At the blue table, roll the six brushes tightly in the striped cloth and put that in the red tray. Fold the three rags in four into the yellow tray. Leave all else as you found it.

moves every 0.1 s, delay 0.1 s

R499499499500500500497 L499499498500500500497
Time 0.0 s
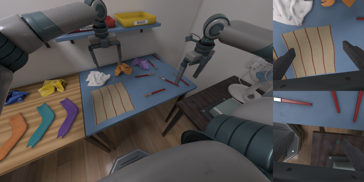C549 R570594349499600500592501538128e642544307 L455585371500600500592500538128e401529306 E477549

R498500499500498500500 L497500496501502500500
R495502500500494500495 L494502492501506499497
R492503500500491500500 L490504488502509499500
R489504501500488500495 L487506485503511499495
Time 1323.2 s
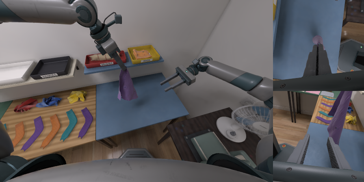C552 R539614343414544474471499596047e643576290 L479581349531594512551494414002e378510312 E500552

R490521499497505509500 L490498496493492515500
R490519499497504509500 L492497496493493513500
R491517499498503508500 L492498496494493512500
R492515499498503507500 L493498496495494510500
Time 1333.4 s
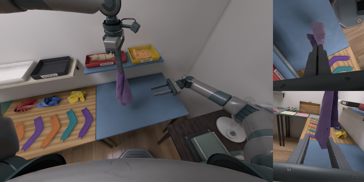C552 R525628346403514480480500598047e632603288 L475580343500600500486500401002e394506320 E500552

R490500500500500502500e490511503 L500499496500519500500
R490500499500500502500 L500499496500519499500
R489500500 L501499495500519500500
R488500500500500501500 L501499495500520500500
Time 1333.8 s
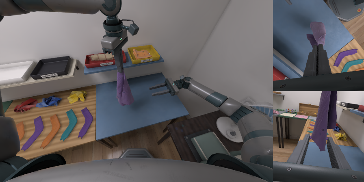C552 R522629347403512480480500598047e629606288 L476580342500600500463500407002e394508320 E500552

R488500500500500502500 L501499496500520500500
R489500500 L501500496500520500500e501505503
R489500500 L500500496500519500500e500504502
R488500500500500501500 L501499496500519500500
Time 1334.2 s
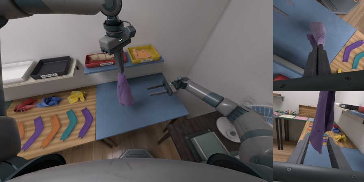C552 R518629347403510480480500598047e627608289 L476580341499600500441500419002e394510321 E500552

R489500499 L501499496500518500500
R490500499499500502500 L500499496500516500500
R491500499 L500499496500514500500
R491500499 L500499497500513499500
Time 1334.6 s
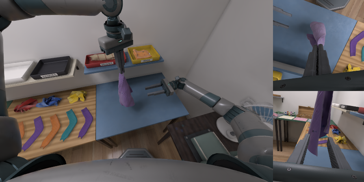C552 R514629348402508480480500598047e625610290 L477580340499600500424499434002e394511322 E500552

R492500499 L500499497500511499500
R494500499 L500499497500509500500
hold
hold
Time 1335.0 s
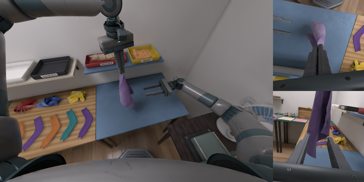C552 R512630348402507480479501598047e623611291 L477580339500600500416500446002e394513323 E500552

R499499499500500501500
hold
R499499498
hold
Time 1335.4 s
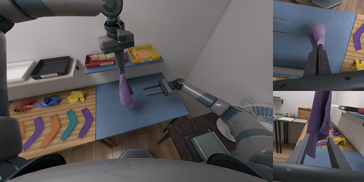C552 R511630348402507480480501598047e622612291 L477580339499600500415499448002e394513323 E500552

hold
hold
hold
hold
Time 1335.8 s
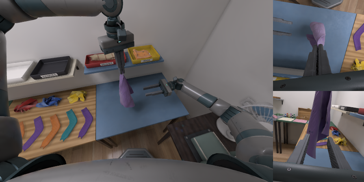C552 R511630348402506480480500598047e622612291 L477580339499600500415499447002e394513323 E500552

hold
hold
hold
hold
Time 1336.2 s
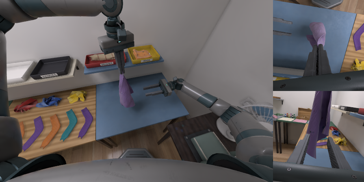C552 R511630348402506480479500598047e622612291 L477580339499600500415499447002e394513323 E500552

hold
hold
hold
hold
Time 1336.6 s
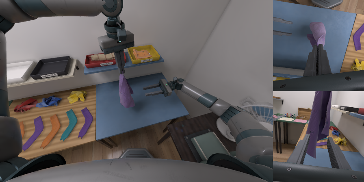C552 R511630348402506480479500598047e623612291 L477580339499600500415499447002e394513323 E500552

hold
hold
hold
hold
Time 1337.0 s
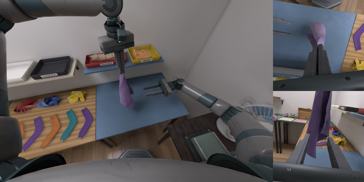C552 R511630348402506480479500598047e623612291 L477580339499600500415499447002e394513323 E500552

hold
hold
hold
hold
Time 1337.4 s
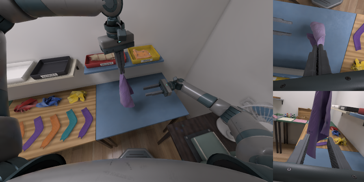C552 R511630348402506480479500598047e623612291 L477580339499600500415499447002e394513323 E500552

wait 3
R487498498500501500497
R475497497e491502508
R464496495
R460496495501502499496
R459497494
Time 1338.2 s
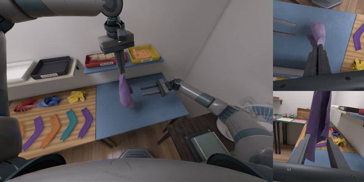C552 R504629347402506480480501598044e620613293 L477580339499600500415499447002e394513323 E500552

R462498494500502500500
R467499494e484506509
R473500494500502500500
R483499496
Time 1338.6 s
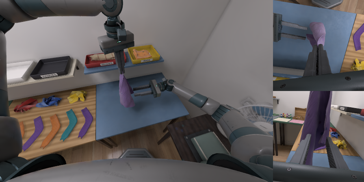C552 R491629345402507482482501598040e614616295 L477579339499600500415499447002e395513323 E500552

R492499497500501500497
R498499499500500500500
hold
hold
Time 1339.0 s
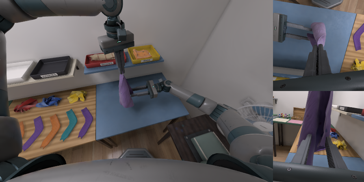C552 R486629344402507483483500599037e613616296 L477579339499600500415499447002e395513323 E500552

hold
hold
hold
hold
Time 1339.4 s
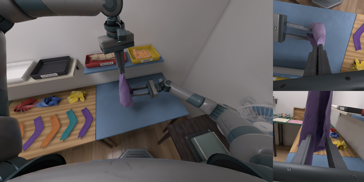C552 R486629345402507483483500599037e613616296 L477579339499600500415499447002e394513323 E500552

hold
hold
hold
R500499499500500500463
